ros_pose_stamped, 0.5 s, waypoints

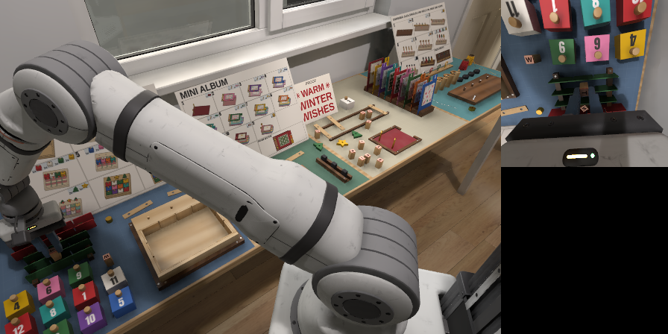R 716 -53 803, 1 0 -100, 67 74 1, 15. Base. Camera 133 238 1416, 21 -73 -65, -97 -26 -3
pose: {position: {x: 0.7163, y: -0.0530, z: 0.8035}, orientation: {x: 0.357, y: 0.934, z: 0.004, w: 0.005}}
gripper: {position: 0.0147}
base: {forward: 0.0000, left: 0.0000, turn_left: 0.000}

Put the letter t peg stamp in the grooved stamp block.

pose: {position: {x: 0.6523, y: -0.0994, z: 0.8412}, orientation: {x: 0.445, y: 0.896, z: 0.002, w: 0.003}}
gripper: {position: 0.0067}
